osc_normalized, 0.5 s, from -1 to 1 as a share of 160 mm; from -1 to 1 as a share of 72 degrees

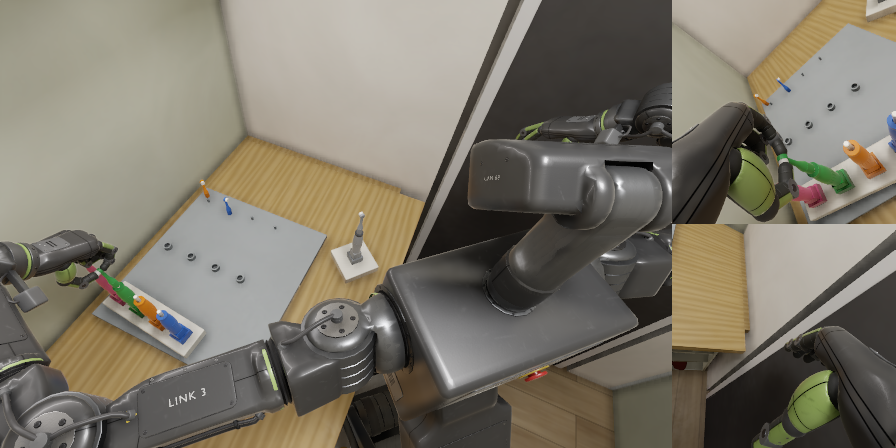R 283 -319 350, 1 0 -100, 96 29 1, 96, tips 15 -12 123, 21 106 124, 4 106 125, -13 107 122, -28 104 102. L 346 598 234, 5 0 -100, -69 72 -4, 2, tips 18 -34 106, 19 -56 108, 7 -45 63, -10 -43 56, -22 -42 51. Base. Camera -83 285 848, 54 -22 -81, -31 -95 5

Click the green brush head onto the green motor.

[-0.001, -0.004, -0.001, 0.001, -0.001, 0.000, -1.00, 0.000, 0.000, 0.000, 0.000, 0.000, 0.000, 0.000, 0.000, 0.000, 0.000, 0.000, 0.000, 0.000, 0.000, 0.000, 0.000, -0.003, 0.014, 0.000, 0.000, 0.000, 0.99, -0.003, -0.007, -0.008, 0.000, 0.000, 0.000, 0.000, 0.000, 0.000, 0.000, 0.000, 0.000, 0.000, 0.000, 0.000, 0.000, 0.000, 0.000]
